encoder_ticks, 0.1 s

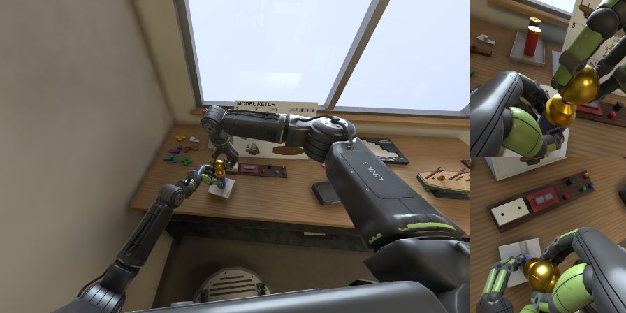R joints 84 9 -92 76 78 -94 139, 500 17 180, -16 43 -89, 28 -84 -46, 38, tips 15 19 125, 24 72 126, 6 72 126, -10 40 66, -21 39 60. L joints 10 18 -27 102 31 -40 55, 499 26 106, 15 -80 -59, -98 -17 -1, 33, tips 16 -23 124, 20 -71 125, 5 -70 125, -12 -65 122, -28 -67 110. Torso joints 462. Base. Head -5 48. Camera 102 -7 670, 67 -6 -74, -9 -100 0
3001,2145,1006,2911,2941,982,3625,38,15,19,125,24,72,126,6,72,126,-10,40,66,-21,39,60,2160,2255,1742,3212,2398,1589,2677,33,16,-23,124,20,-71,125,5,-70,125,-12,-65,122,-28,-67,110,462,0,0,2048,1988,2591

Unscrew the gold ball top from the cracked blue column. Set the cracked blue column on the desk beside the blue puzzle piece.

3013,2153,993,2913,2929,1025,3373,21,16,34,122,23,66,124,6,65,124,-10,40,63,-21,39,58,2159,2255,1741,3211,2397,1587,2677,18,15,-43,119,20,-57,122,5,-63,122,-12,-65,122,-27,-68,110,461,0,0,2048,1988,2591
